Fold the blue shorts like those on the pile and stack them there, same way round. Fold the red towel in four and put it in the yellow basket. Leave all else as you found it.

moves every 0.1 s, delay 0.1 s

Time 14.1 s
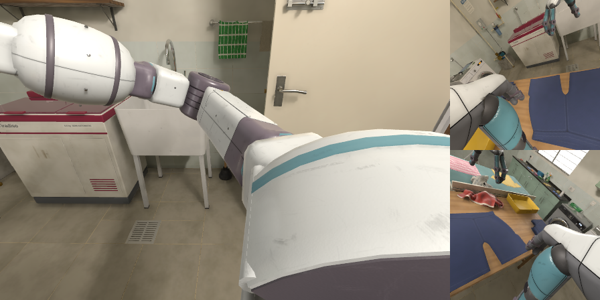C530 R381557307500600500418500442119t521486652i530630654m506630654e485542389 L361557193500600500558500418119t522514652i530370654m506370654e434537081 E420530

B499467527
B499465528
B498463529
B498462530
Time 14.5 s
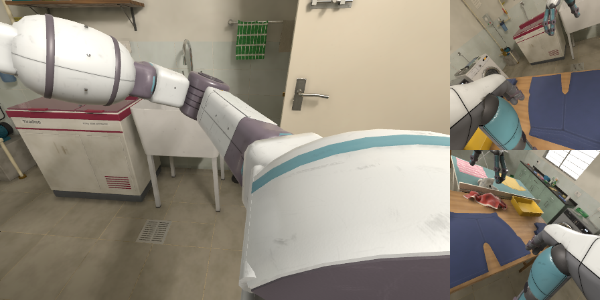C530 R381557307500600500418500442119t521486652i530630654m506630654e485542389 L361557193500600500558500418119t522514652i530370654m506370654e434538081 E420530

B499461531
B499461531
B499461531
B499462531
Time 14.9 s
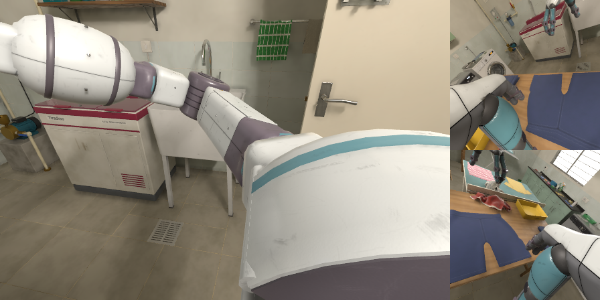C530 R381557307500600500418500442119t521486652i530630654m506630654e485542389 L361557193500600500558500418119t522514652i530370654m506370654e433537081 E420530

B498462531
B498463530
B499464529
B499465528
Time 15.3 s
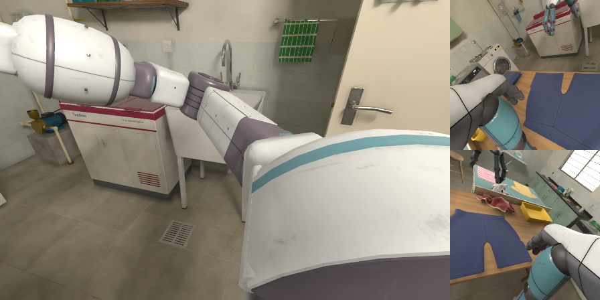C530 R381557307500600500418500442119t521486652i530630654m506630654e484542390 L361557193500600500558500418119t522514652i530370654m506370654e435538081 E420530

B499466527
B499469525
B499471523
B498474521
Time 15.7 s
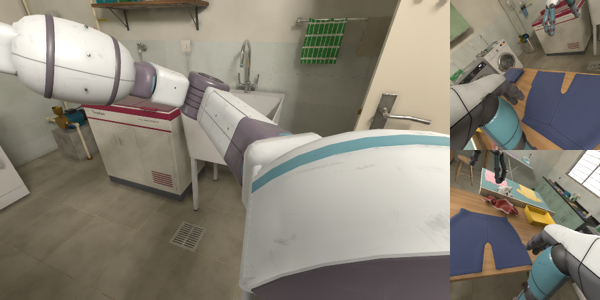C530 R381557307500600500418500442119t521486652i530630654m506630654e485542388 L361557193500600500558500418119t522514652i530370654m506370654e434537080 E420530

B498477519
B499479517
B500482514
B500486512
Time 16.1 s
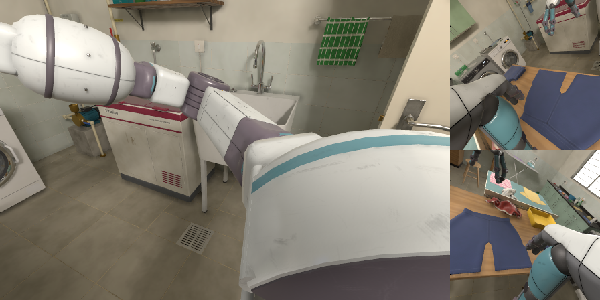C530 R381557307500600500418500442119t521486652i530630654m506630654e485542389 L361557193500600500558500418119t522514652i530370654m506370654e433537081 E420530

B499489509
B499492506
B500496503
B500498502
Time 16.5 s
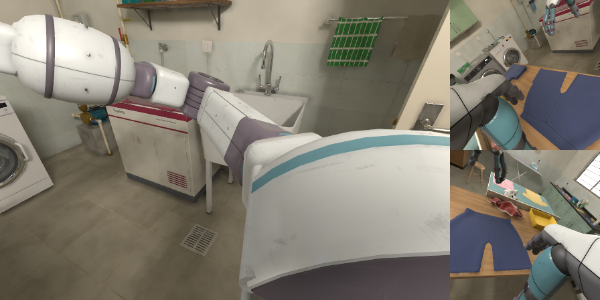C530 R381557307500600500418500442119t521486652i530630654m506630654e485542388 L361557193500600500558500418119t522514652i530370654m506370654e433537081 E420530

B499497503
B499493506
B499489510
B498485514
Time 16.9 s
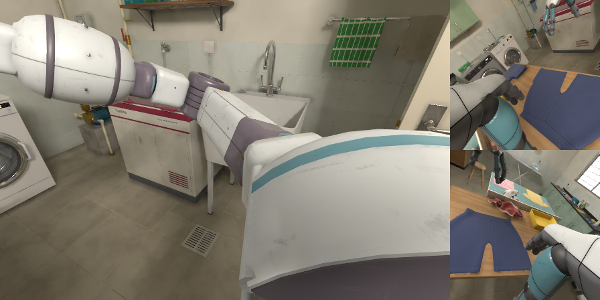C530 R381557307500600500418500442119t521486652i530630654m506630654e486542389 L361557194500600500558500418119t522514652i530370654m506370654e434537081 E420530

B497481517
B497478520
B497475523
B496472525
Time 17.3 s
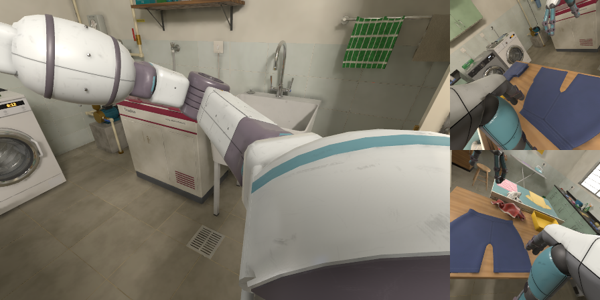C530 R381557307500600500418500442119t521486652i530630654m506630654e485542389 L361557193500600500558500418119t522514652i530370654m506370654e434537081 E420530

B496469528
B496467530
B496466532
B496464533
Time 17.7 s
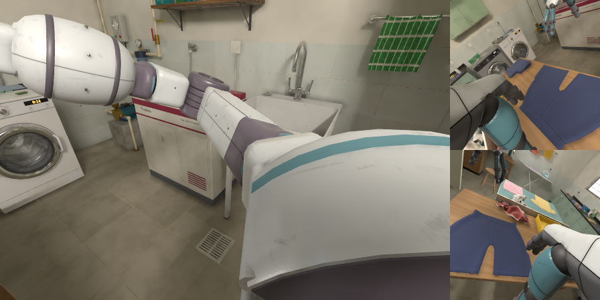C530 R381557307500600500418500442119t521486652i530630654m506630654e484542390 L361557193500600500558500418119t522514652i530370654m506370654e436537081 E420530

B496463534
B495462535
B495461535
B496461535
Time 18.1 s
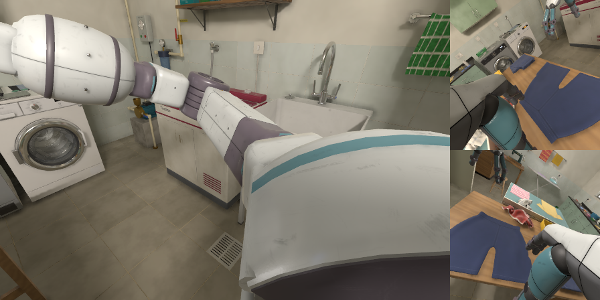C530 R381557307500600500418500442119t521486652i530630654m506630654e485542389 L361557193500600500558500418119t522514652i530370654m506370654e434537081 E420530

B496462535
B496463535
B496465533
B496466531
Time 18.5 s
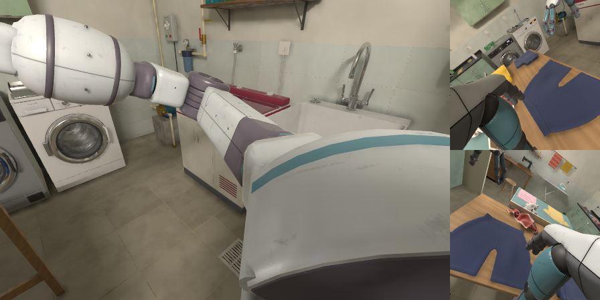C530 R381557307500600500418500442119t521486652i530630654m506630654e485542388 L361557193500600500558500418119t522514652i530370654m506370654e434537080 E420530

B495468529
B496470528
B497473525
B497476522
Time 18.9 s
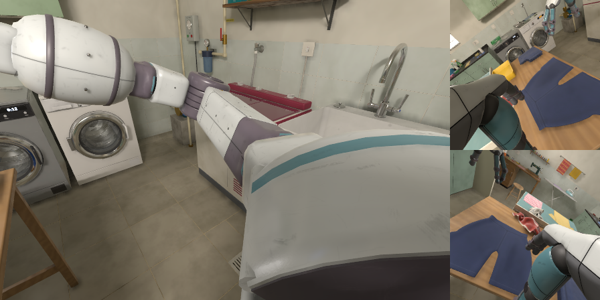C530 R381557307500600500418500442119t521486652i530630654m506630654e485542388 L361557193500600500558500418119t522514652i530370654m506370654e433538080 E420530

B497479519
B497482517
B498486513
B499490509
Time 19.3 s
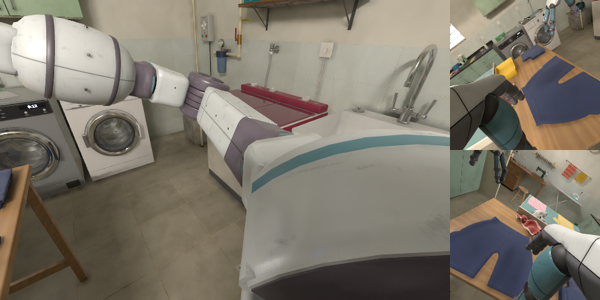C530 R381557307500600500418500442119t521486652i530630654m506630654e485542388 L361557193500600500558500418119t522514652i530370654m506370654e434537080 E420530

B499494506
hold
B500498502
B501495504
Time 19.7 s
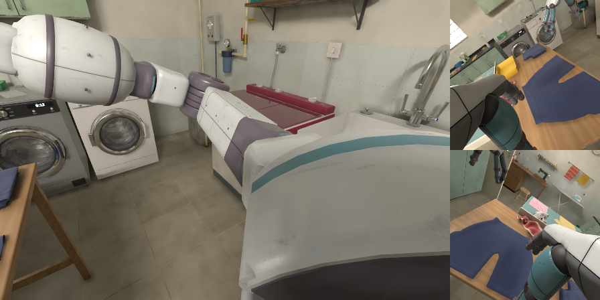C530 R381557307500600500418500442119t521486652i530630654m506630654e485542389 L361557193500600500558500418119t522514652i530370654m506370654e434537081 E420530

B501490508
B501486512
B501483516
B501479519
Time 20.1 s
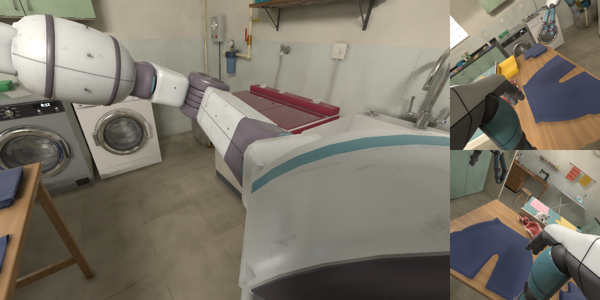C530 R381557307500600500418500442119t521486652i530630654m506630654e485542389 L361557193500600500558500418119t522514652i530370654m506370654e434537081 E420530

B502476522
B502473524
B502471526
B503468529
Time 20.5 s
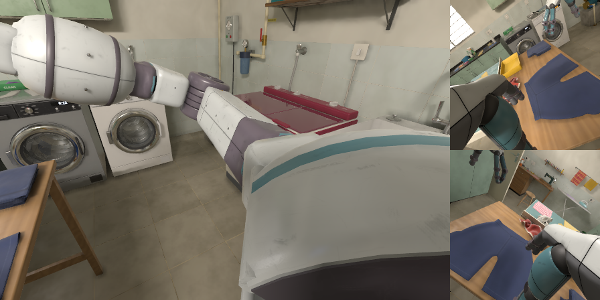C530 R381557307500600500418500442119t521486652i530630654m506630654e485542389 L361557193500600500558500418119t522514652i530370654m506370654e434538081 E420530

B503466531
B503465532
B503464533
B504462534
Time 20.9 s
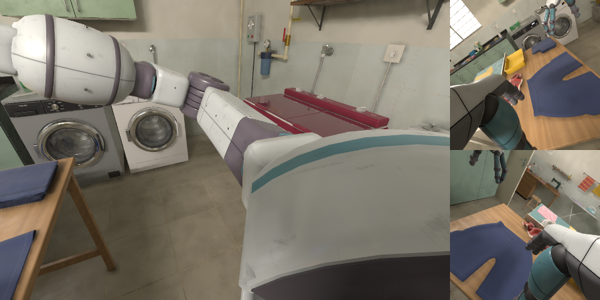C530 R381557307500600500418500442119t521486652i530630654m506630654e485542389 L361557193500600500558500418119t522514652i530370654m506370654e434537081 E420530

B504461535
B504462535
B503462535
B503463534
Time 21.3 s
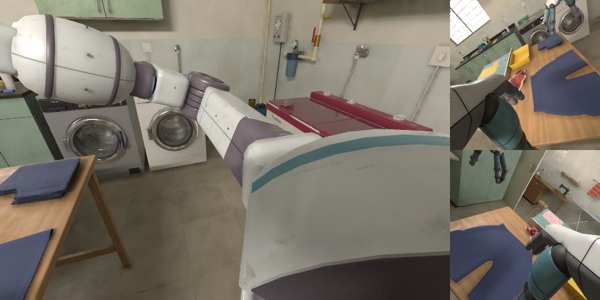C530 R381557307500600500418500442119t521486652i530630654m506630654e483542390 L361557193500600500558500418119t522514652i530370654m506370654e436537081 E420530

B503464533
B503465532
B503467530
B503469528
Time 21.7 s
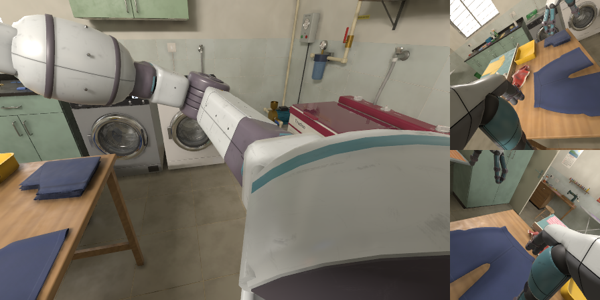C530 R381557307500600500418500442119t521486652i530630654m506630654e485542389 L361557193500600500558500418119t522514652i530370654m506370654e433537081 E420530

B503472525
B502475523
B502478520
B501481517
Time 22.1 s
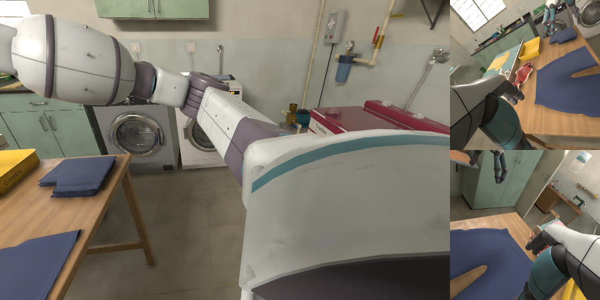C530 R381557307500600500418500442119t521486652i530630654m506630654e485542388 L361557193500600500558500418119t522514652i530370654m506370654e434537080 E420530

B501485514
B501488511
B501492507
B500496504
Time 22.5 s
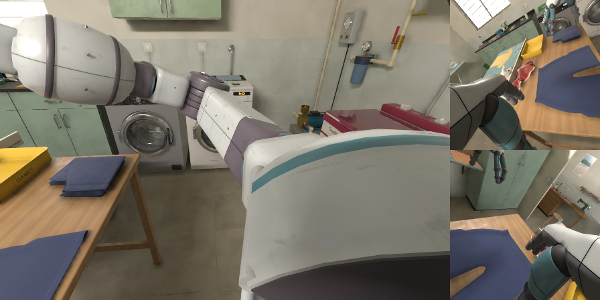C530 R381557307500600500418500442119t521486652i530630654m506630654e485542388 L361557193500600500558500418119t522514652i530370654m506370654e433537080 E420530

B500498502
B500496502
B500492504
B500488506
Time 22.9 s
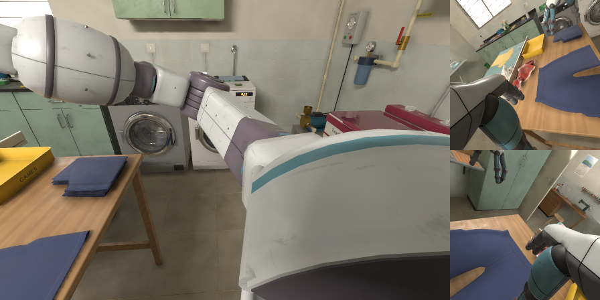C530 R381557307500600500418500442119t521486652i530630654m506630654e485542389 L361557194500600500558500418119t522514652i530370654m506370654e433538081 E420530

B500483508
B499480510
B499476512
B500473513
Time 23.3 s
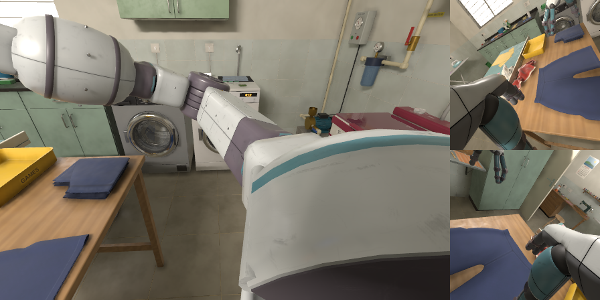C530 R381557307500600500418500442119t521486652i530630654m506630654e485542389 L361557193500600500558500418119t522514652i530370654m506370654e434537081 E420530

B500471515
B500469516
B500466517
B500464518
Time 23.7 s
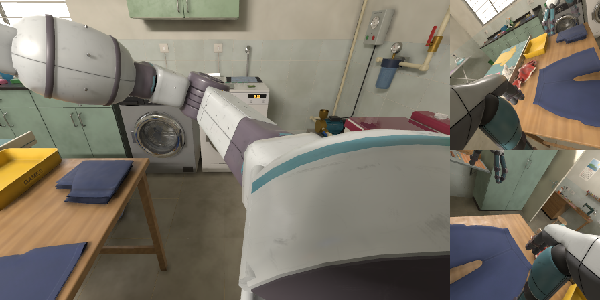C530 R381557307500600500418500442119t521486652i530630654m506630654e485542389 L361557193500600500558500418119t522514652i530370654m506370654e434537081 E420530

B500463518
B500462519
B500462519
B500462519
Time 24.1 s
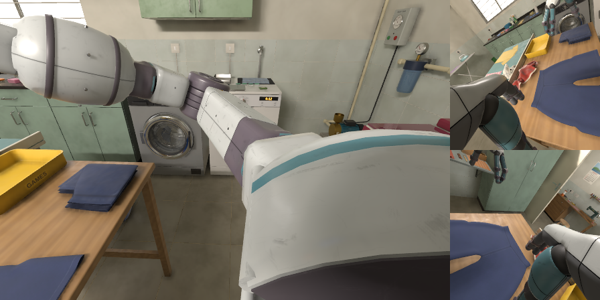C530 R381557307500600500418500442119t521486652i530630654m506630654e485542389 L361557193500600500558500418119t522514652i530370654m506370654e433537081 E420530

B500463519
B500464518
B500465517
B500467517
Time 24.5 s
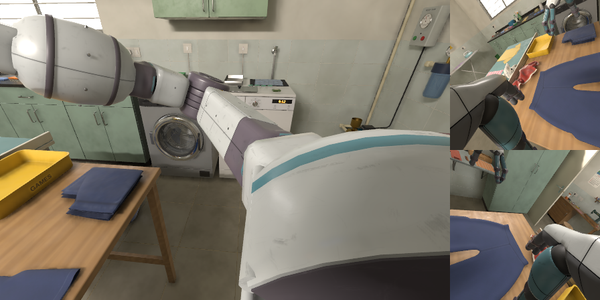C530 R381557307500600500418500442119t521486652i530630654m506630654e485542388 L361557193500600500558500418119t522514652i530370654m506370654e433537081 E420530

B500469516
B500471514
B500474513
B500478511
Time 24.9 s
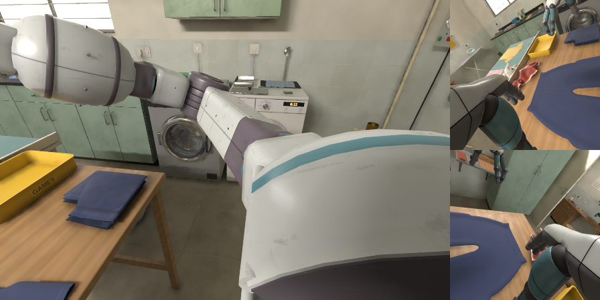C530 R381557307500600500418500442119t521486652i530630654m506630654e485542388 L361557193500600500558500418119t522514652i530370654m506370654e433537081 E420530

B500482509
B499485507
B499489506
B500493504
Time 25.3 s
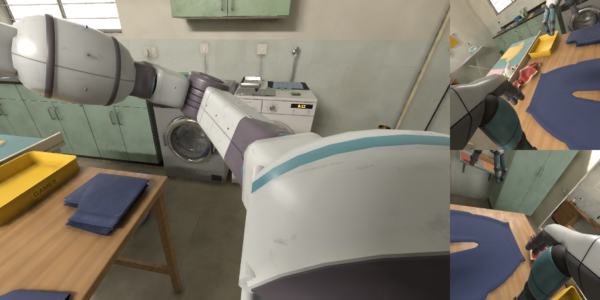C530 R381557307500600500418500442119t521486652i530630654m506630654e485542388 L361557193500600500558500418119t522514652i530370654m506370654e434537080 E420530

hold
hold
hold
hold
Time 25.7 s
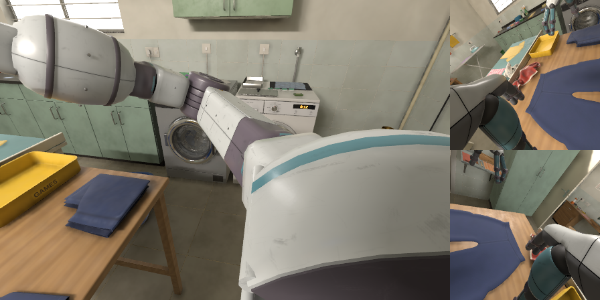C530 R381557307500600500418500442119t521486652i530630654m506630654e485542388 L361557193500600500558500418119t522514652i530370654m506370654e434537081 E420530

hold
hold
hold
hold
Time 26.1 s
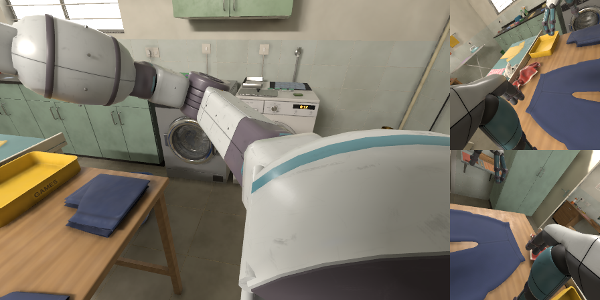C530 R381557307500600500418500442119t521486652i530630654m506630654e485542388 L361557193500600500558500418119t522514652i530370654m506370654e433537081 E420530

E501500
E513502
E538506
E571512
E604518
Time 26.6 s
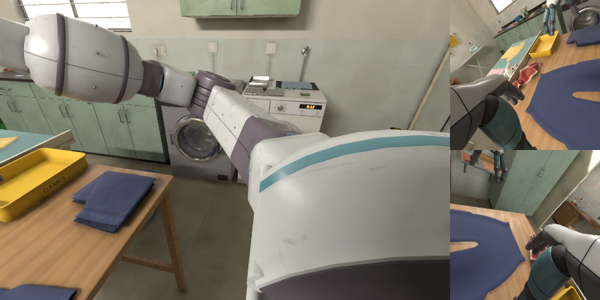C531 R388557317500600500414500450119t521486652i530630654m506630654e499542389 L359557206500600500551500414119t522514652i530370654m506370654e421537087 E425531

E629522
E645525
E649525
E642524
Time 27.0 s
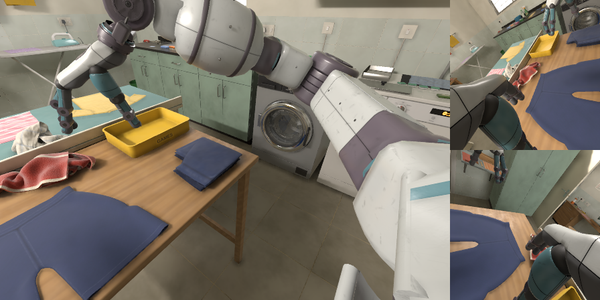C536 R440555358500600500400500494119t521486652i530630654m506630654e572540373 L364555272500600500506500400119t522514652i530370654m506370654e366535138 E452535

E623521
E595517
E560510
hold
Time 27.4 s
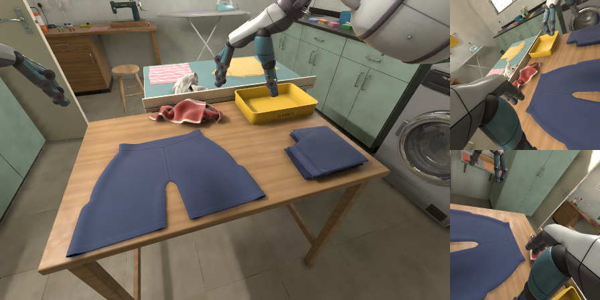C541 R519553371500600500412500548119t521486652i530630654m506630654e638538313 L408553338500600500452500412119t522514652i530370654m506370654e339533224 E484541

hold
hold
hold
hold
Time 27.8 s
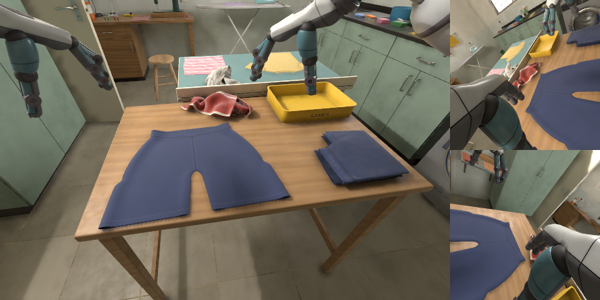C542 R534553368500600500418500557119t521486652i530630654m506630654e646537298 L420553348500600500443500418119t522514652i530370654m506370654e339533241 E490542

hold
R499501503500499500500m500499500 L505501497500501500500m500501500
R497502506500497500500t500502501i500499501m500498500 L512502494500503500500t500499500i500501500m500502500
R495504509500495500500t500503501i500498501m500499500 L522504490500505500500t500497501i500502501m500501500
R494506513500494500500t500510503i500494502m500497501 L530506487500506500500t500488503i500508502m500506500
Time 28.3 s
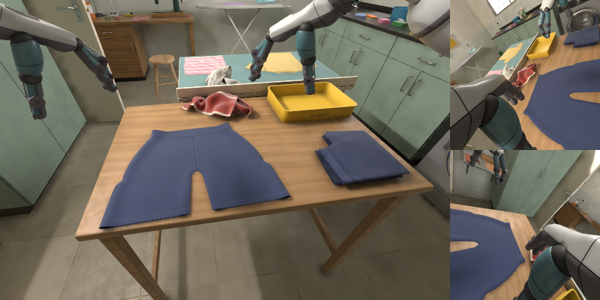C542 R533553370500600500416500554119t521487652i530629654m506629654e645538299 L424553346500600500441500419119t522513652i530371654m506371654e339533242 E490542

R492508517500493500500t500502501i500498501m500497500 L536508484500508500500t500497501i500503501m500503500
R491510518500492500500t500505501i500496501 L540509483500509500500t500494501i500504501m500501500e504500511
R491511518500491500500t500514502i500491502m500495500 L541511483500509500500t500489502i500507502m500502501e506498514
R491511517501491500500t500501500i500501499m500499500 L542511484499509499500t500499499i500502499m500504500
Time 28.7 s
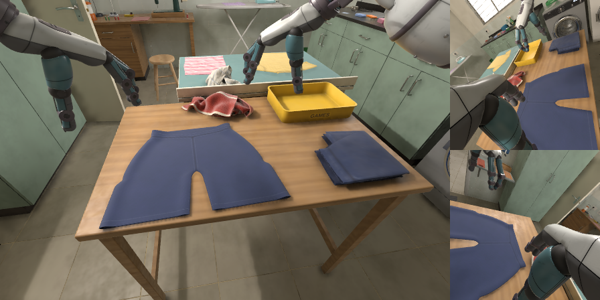C542 R529557377500600500410500544111t521492654i530622656m506626655e640540304 L440557339499600501431500427110t522506654i530376655m506374654e341534246 E490542

R491512517500491500500t500500499i500504498m500496500 L542512485499509499500t500502500i500499500m500501500
R491512517500491500500i500508497m500496499 L542512487500509500500t500495501i500502500m500503500
R492513517500491500500m500496500 L540513488500509500500t500501499i500499499
R492513516501491500500t500501499i500503498m500495500e486503512 L540514489499510499500t500501499i500501499m500505500e513502523
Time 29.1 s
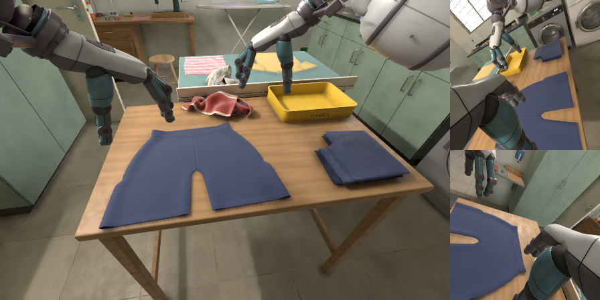C542 R525562384500600499405500531103t521496654i529618657m506621654e634543310 L459562333499600501422500437103t521502655i530380656m506377655e345535255 E490542

R491514515501491500500t500504500i500500498 L540514491499509499500i500500499
R491514514500491500500t500507501i500505499 L540513493500509499500t500501499i500503500m500504500
R492516514500491500500t500518501i500497500m500494500 L539515494500509500500t500498500i500504500m500505500
R492516514500492500500t500501500i500506498m500497500 L538516497500509500500t500495500i500504500e521506529
